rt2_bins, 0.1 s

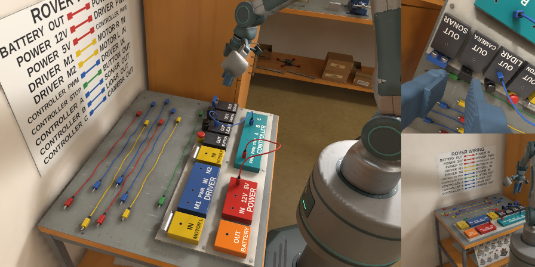R 508 -233 179, 18 2 -98, -23 97 -2, 26. Base. Camera 391 710 726, 16 -75 -65, -97 -25 5

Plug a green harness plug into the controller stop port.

0 148 128 119 128 132 118 180 128 128 128
